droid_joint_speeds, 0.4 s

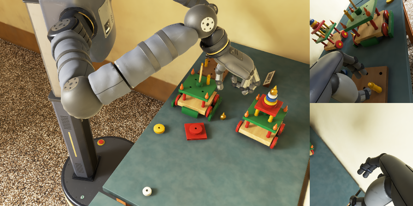R joints 111 66 -84 99 -98 82 -147, 560 -350 536, 0 0 -100, 100 0 0, 48, tips 15 16 124, 23 78 125, 6 79 125, -10 40 66, -21 39 59. L joints 48 52 -68 50 128 -68 -105, 522 387 95, 3 -13 -99, -19 97 -13, 28, tips 15 -25 124, 23 -68 125, 6 -68 125, -10 -41 66, -21 -39 60. Torso joints 851. Base. Camera 447 -990 1101, -10 69 -71, 99 15 0

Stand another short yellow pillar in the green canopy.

[0.00, 0.00, 0.00, -0.01, 0.00, 0.00, 0.00, 0.50, 0.000, 0.000, 0.000, 0.000, 0.000, 0.000, 0.000, 0.000, 0.000, 0.000, 0.000, 0.000, 0.000, 0.000, 0.000, -0.08, -0.20, 0.05, -0.34, 0.00, -0.03, -0.21, 0.79, 0.000, -0.010, 0.000, 0.000, 0.010, 0.000, 0.000, 0.009, 0.000, 0.000, 0.000, 0.000, 0.000, 0.000, 0.000, 0.000, 0.000, 0.000, 0.000]
